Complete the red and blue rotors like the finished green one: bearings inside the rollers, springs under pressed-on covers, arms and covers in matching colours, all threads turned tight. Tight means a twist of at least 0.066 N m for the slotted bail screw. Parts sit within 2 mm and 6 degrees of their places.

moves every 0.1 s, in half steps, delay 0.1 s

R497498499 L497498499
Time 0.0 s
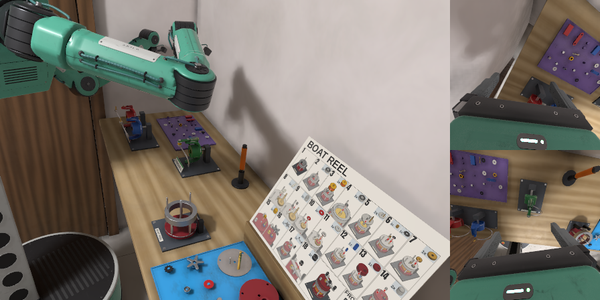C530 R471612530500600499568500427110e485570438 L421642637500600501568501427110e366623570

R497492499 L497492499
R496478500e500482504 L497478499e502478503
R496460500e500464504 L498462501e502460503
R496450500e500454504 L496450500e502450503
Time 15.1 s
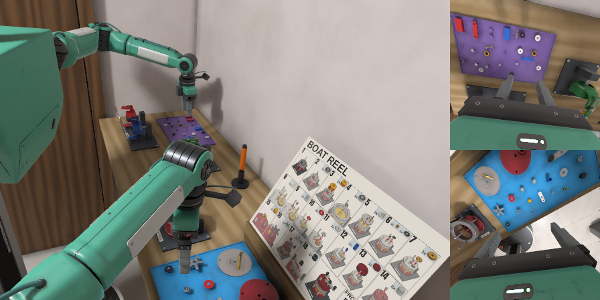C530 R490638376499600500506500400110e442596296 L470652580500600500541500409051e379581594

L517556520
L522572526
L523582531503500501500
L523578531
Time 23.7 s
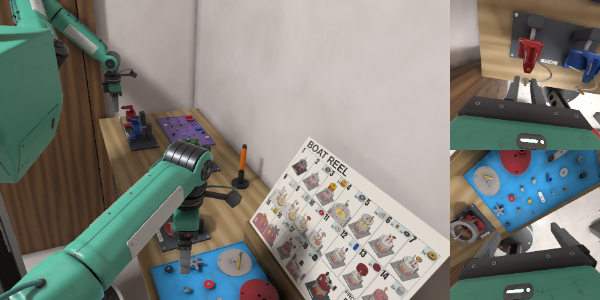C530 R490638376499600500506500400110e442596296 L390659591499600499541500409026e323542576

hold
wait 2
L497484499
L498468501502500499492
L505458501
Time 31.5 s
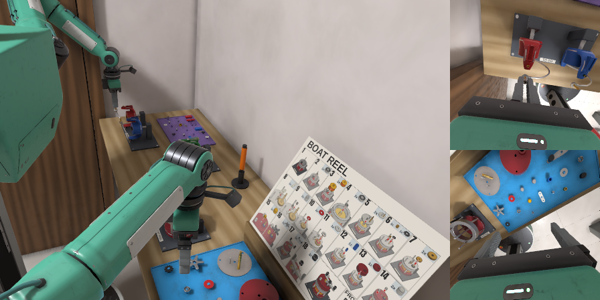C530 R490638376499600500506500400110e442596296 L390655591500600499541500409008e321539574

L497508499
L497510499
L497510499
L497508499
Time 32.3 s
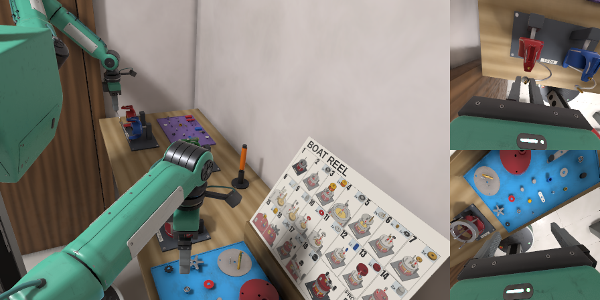C530 R490639376499600500506500400110e442596296 L389658591500600499541500409016e323540576

hold
hold
L499480498
L502464499500500500506
L515458503
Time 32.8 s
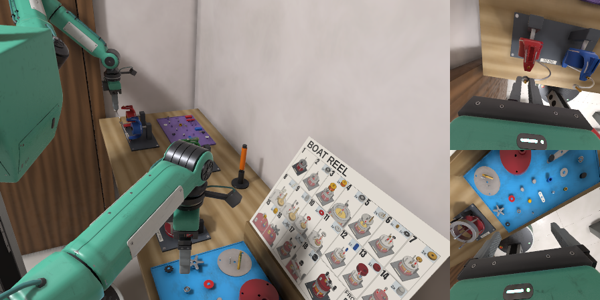C530 R490639376499600499506500400110e442596296 L390656591500600499541500409016e322540575

L537464508e507510508
L567474519e531526529
L593484529e554540545
L606498531e571550554
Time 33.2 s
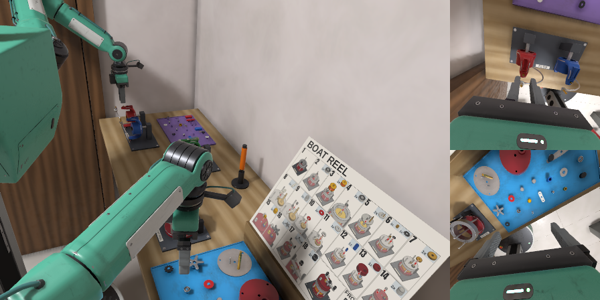C530 R490638375499600500506500400110e442596296 L400649594500600499541500409021e324541576

L608512530502500499500e580556553
L600528529e582562549
L595544528
L592552527
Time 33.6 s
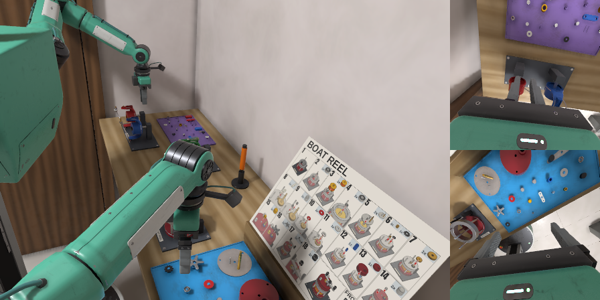C530 R490639376499600499506500400110e442596296 L422653600499600500541500409021e339552587

L590556526
L590558526
L589558525
L589558525
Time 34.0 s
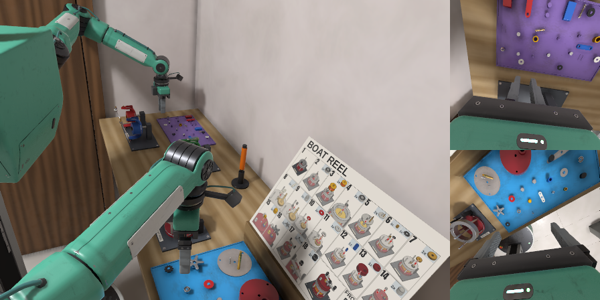C530 R490638376499600499506500400110e442596296 L439664606499600500541500409021e357566594

L587556526
L570544521
L552532514
L525514506
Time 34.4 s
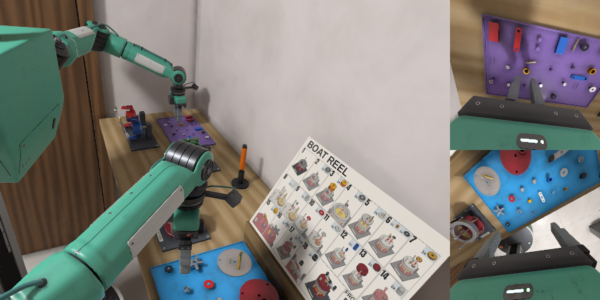C530 R490639376499600499506499400110e442596296 L458677611499600500541500409021e374581595

hold
L498496501
hold
hold
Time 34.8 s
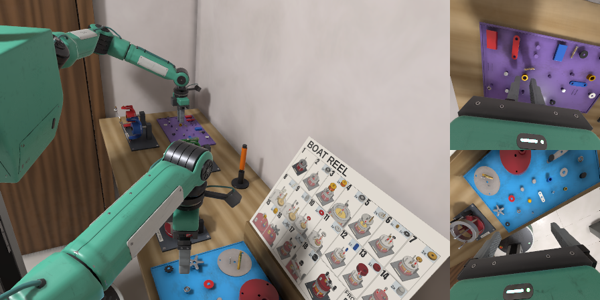C530 R490638376499600500506500400110e442596296 L460678612500600500541500409021e377584594

L499512498
L496524498
L496526498
L497520499
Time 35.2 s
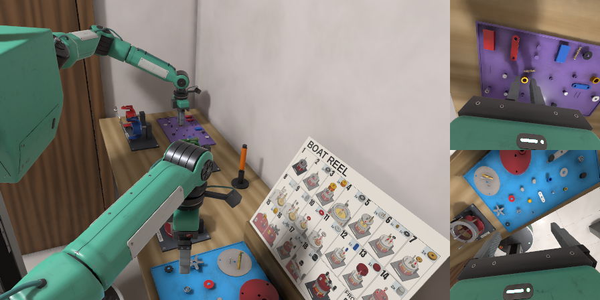C530 R490639376499600499506500400110e442596296 L460682612500600500541500409021e378585594

L499510498
hold
hold
L499498498500500500479
hold
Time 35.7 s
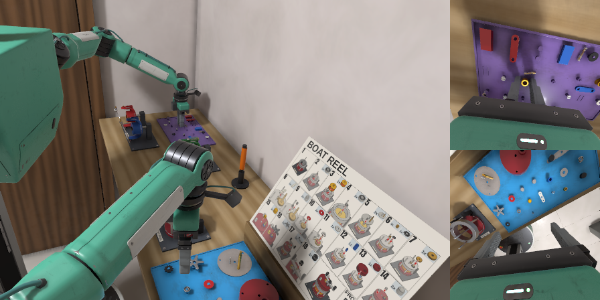C530 R490638376499600499506500400110e442596296 L460684612500600500541500409021e379586594

hold
hold
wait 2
L496482498
L496466498
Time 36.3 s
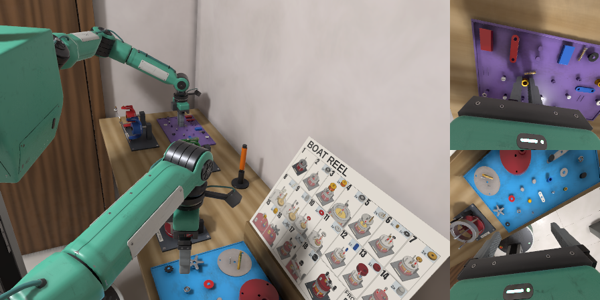C530 R490639376499600499506500400110e442596296 L460684612500600500541500409014e379586594

L494456497
L484458493
L461454488
L436450482
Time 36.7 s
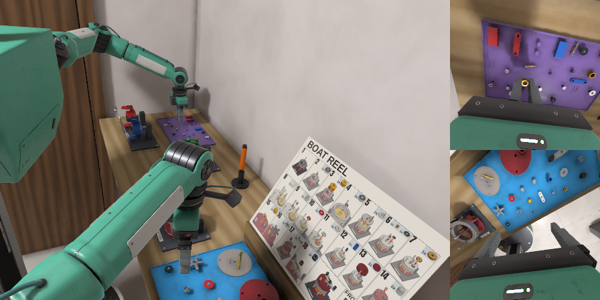C530 R490639376499600499506500400110e442596296 L458676611500600500541500409014e376582595

L410440476
L394432469e407426492
L389428468e404422482
L388428466e401420472
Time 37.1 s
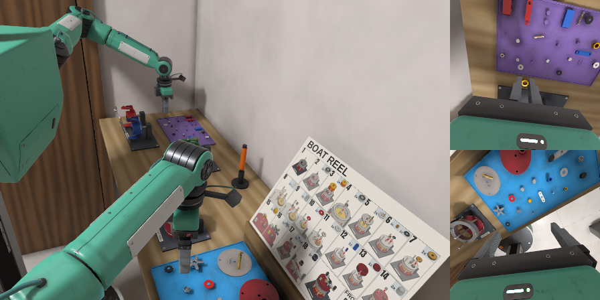C530 R490638376499600499506500400110e442596296 L439664606500600501541501409014e359568594

L384430468e404416463
L386436467e402426455
L379456464490500499500
L377476460483500494500
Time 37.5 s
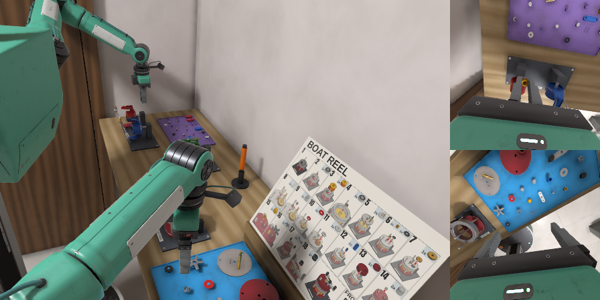C530 R490638376499600500506500400110e442596296 L416650600500600500541500409014e338551587

L380498461476500491500
L394512465475500489500
L427522473481500491500
L459526485488500495500e474512487
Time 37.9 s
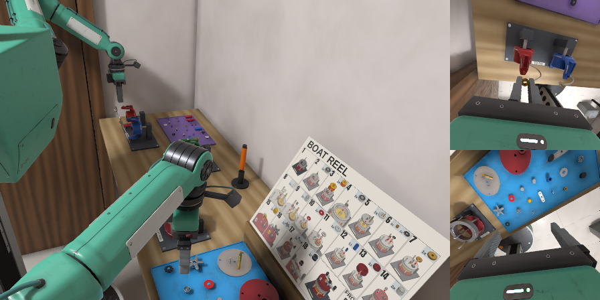C530 R490638376499600500506500400110e442596296 L393651592507598484541482410014e320542575

L483518494
hold
hold
hold
